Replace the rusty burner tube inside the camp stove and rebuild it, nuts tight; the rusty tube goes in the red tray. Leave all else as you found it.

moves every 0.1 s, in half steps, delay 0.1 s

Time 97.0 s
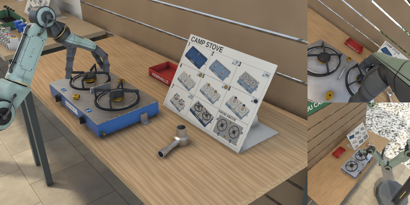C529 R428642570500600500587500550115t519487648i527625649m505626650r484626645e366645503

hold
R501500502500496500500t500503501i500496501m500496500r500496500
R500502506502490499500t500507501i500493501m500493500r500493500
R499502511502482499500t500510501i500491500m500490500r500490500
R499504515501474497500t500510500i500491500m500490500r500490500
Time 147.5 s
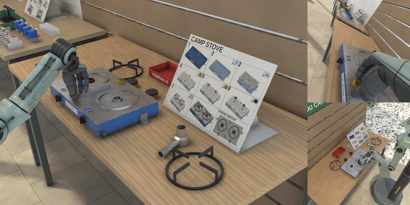C529 R413668575500600504506496600033t520529648i527580649m505582649r483579645e362652489

R500498494496532499500m500497499
R501498496496524499500t501514496i500494499m500495499r500497500
R502498499498514501500t500511497i500493499r500496500
R502500499498506501500i499492498m500496500
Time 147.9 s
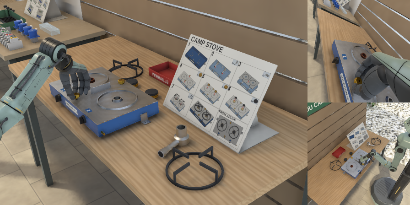C529 R412667574500600501527499596019t521539647i527575649m505578648r483577645e359652486

R502500499t500508498i499493498r500497500
Rt500505499i500496499m500498500
R502500499500500500500t500506499i500494499
Rt500511497i500492498m500497499
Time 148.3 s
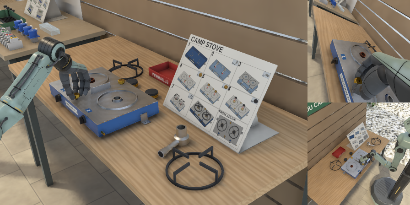C529 R412667574500600500529500596019t521538647i527575649m505577649r483574645e360652487

Rt500513496
Rt500514496i499490497m500496499r500498500
hold
hold
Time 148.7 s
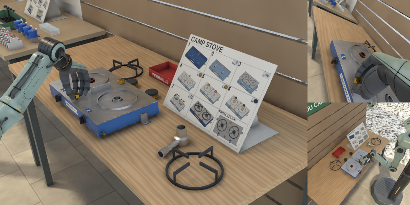C529 R412667574500600500529500596018t520538647i527574649m505576649r483572645e360652487

R502500499500498500500m501496499
R502498499500484500500
R502498499500470500500
R502496499500464500500
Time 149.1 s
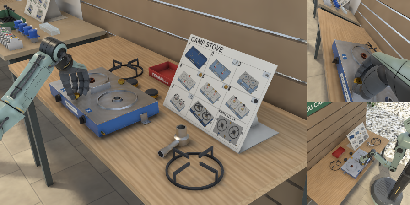C529 R412667574500600501517499598018t520538647i527574649m506576649r483571645e361652488

R502494499500464500500
R502494499500464500500
R500494500498464501500
R500494500498464501500
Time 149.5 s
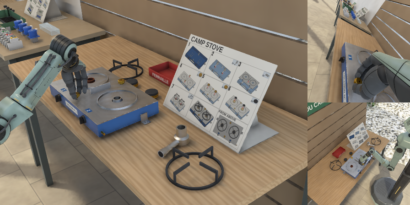C529 R412666574500600500490500600018t519538647i527574649m506576649r483571645e366652493

R501492502500466500500
R505478503500480500500
R513464506
R537462523500506500500t502511498i500492498
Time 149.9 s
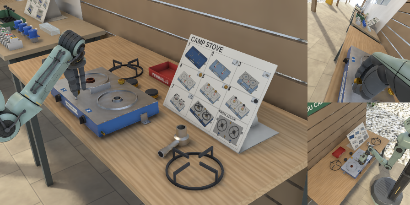C529 R414661574500600500474500597018t519538647i527574649m506576649r483571645e373651499

R564470542500514500500t502508499i500493499m500496499
R581484553498516501500t502508498
R588496555500516500500t502511497i499493498
R588500555502518499500t502514496i499492497
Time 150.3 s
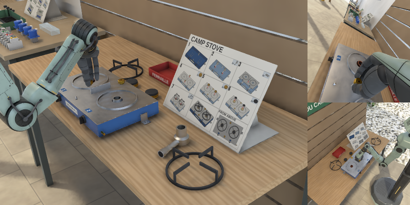C529 R430657585500600499485500599018t520537648i527573650m505576649r483571645e386647509

R588498555502518499500t502515495i500491496m500496498
R590498555501518497500
R590502556501518497500t502516495i500489497m500494498r500498500
R588506557501518497500
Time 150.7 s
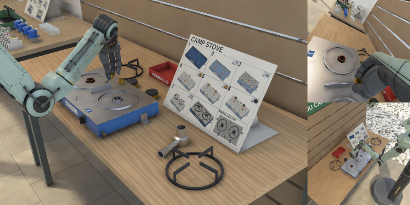C529 R450658598499600499498501600017t520538648i528573649m505576649r483571645e398640519

R586512556501518497500
R580528550501516497500
R571546544501516497500
R561566539503514497500
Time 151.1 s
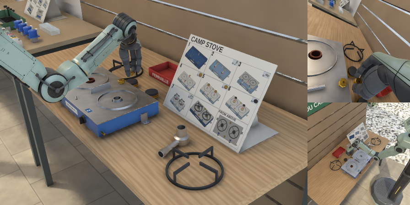C529 R468664609498600499511501599017t520538648i528573650m505575649r483570645e408633527

R549576532503510497500
R532572521501506497500
R518558511501504496500
R508546504
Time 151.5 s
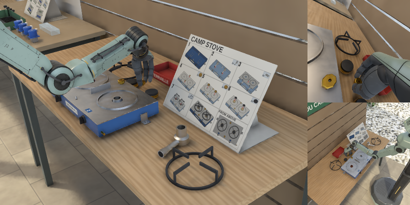C529 R476679614499600499516501599017t520538648i528573650m505575649r483569645e411629529

R501536502503502497500t501512497i499491497m500495499
R500522500t500504499i500497499m500498499
R500510500t500499500i500501500m500501500
Rr500501500
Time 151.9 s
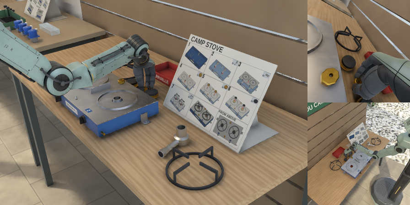C529 R477684614500600500517500599020t520536648i528574650m505576650r483569645e410630529

Ri500501500m500501500r500502500
Rt500500499i500501500m500501500r500502500
Rt500498500i500503500m500503500r500504500
Rt500493500i500508500m500507500r500509500
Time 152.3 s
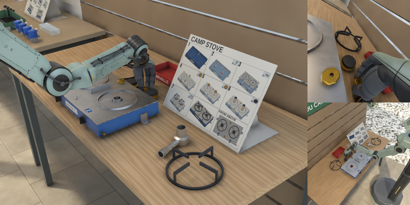C529 R477684614500600500517500599023t520535648i528576650m505578650r483572645e410630529

Rt500493501m500506500r500511500
Rr500509500
R500498500t500499500
R499482498t500497500i499504500m500503500r500505500
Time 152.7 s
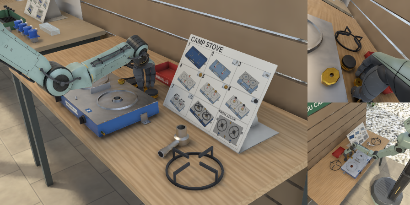C529 R477684614500600500517500599036t520529649i528583650m505584650r483584645e410630529

R499462498m500504500
R497448499498502501500t500497500i500503500
R495438497498506501500
R487430494500514500500
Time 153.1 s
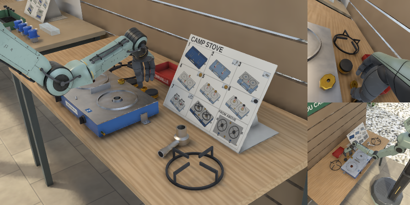C529 R476673614500600500519500598042t520526648i527587650m505587650r483587645e410630529

R477430489501524502500
R470446487501530502500
R470466485498534501500
R468482485498534501500
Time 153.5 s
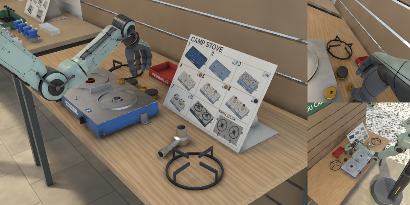C529 R470661611500600501540499592043t520525648i528587650m505588650r483587645e403635527

R468490487500534500500
R468494485498534501500
R468494485498534501500
R468496485500534500500
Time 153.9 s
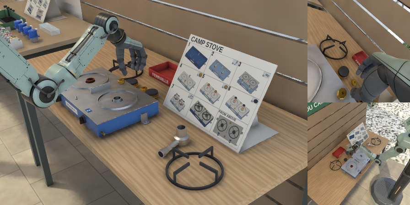C529 R463659608500600501563499578043t520525648i528587650m505588650r483587645e395639525

R468498485500534500500
R472496486498532501500
R475496487498530501500
R478498490498522501500
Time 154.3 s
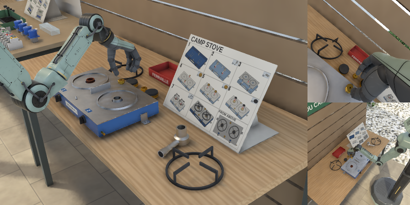C529 R457658605500600501581499559043t520525648i528587650m505588650r483587645e388642523

R485500494498514501500
R493500498498508501500
hold
R500500500
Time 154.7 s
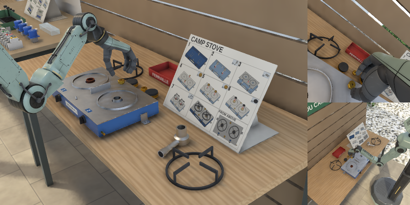C529 R455658604500600500585500553043t520525648i528587650m505588650r483587645e387643523

hold
hold
R501512497
R503524495t500501500i500499500m501499500r500499500
R503532495t500505500i500496500m501495500r500496500
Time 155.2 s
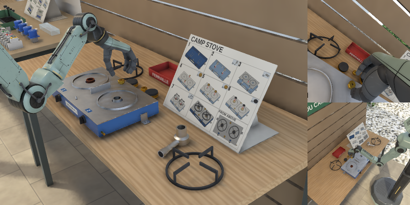C529 R455660603500600500585500553043t520525648i528587650m505588650r483587645e386643522

R501532497t500508500i500492500m500492500r500492500
R500532500t500510500i500490500m500490500r500490500
R500526500t500510500i500489500m500490500r500489500
R500516500t500510500i500490500m500489500r500490500
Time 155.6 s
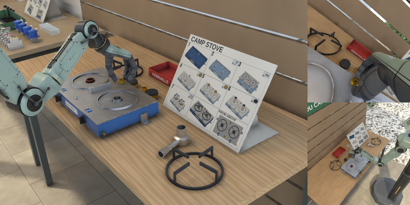C529 R455667603500600500585500553024t520535648i528578650m505578650r483578645e385644520

Rt500497500i499501499m500495500r500495500
Rt500505498i499494498m500500499r500496500
Rt502521493i499485495m500497497
Rt504534487i499477493m500492496
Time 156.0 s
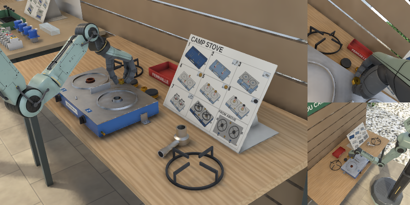C529 R455668603500600500585500553020t519536648i527577650m505573650r483570645e385644520

Rt505538484i499475491m501490496
R500502500500496500500i499474490
R500502500500474500500i499473490
R500502500500446500500
